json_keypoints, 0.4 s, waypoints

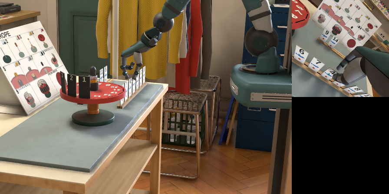R 518 -75 100, 1 5 -100, 97 -26 0, 5, tips 15 32 124, 16 61 126, 7 44 74. Camera 363 1689 541, 5 -96 -28, -100 -6 2
{"arm": {"points": [516.9, -80.7, 220.3, 506.2, -71.9, 100.5, 530.6, -78.5, 100.5], "thumb": [14.7, 32.3, 124.3], "index": [15.7, 61.1, 125.7], "middle": [6.5, 43.9, 74.2]}}

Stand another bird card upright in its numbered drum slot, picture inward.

{"arm": {"points": [517.0, -80.6, 200.5, 508.8, -72.5, 80.6, 528.6, -77.8, 80.6], "thumb": [14.7, 37.3, 124.3], "index": [16.6, 54.2, 125.9], "middle": [6.5, 43.5, 74.0]}}
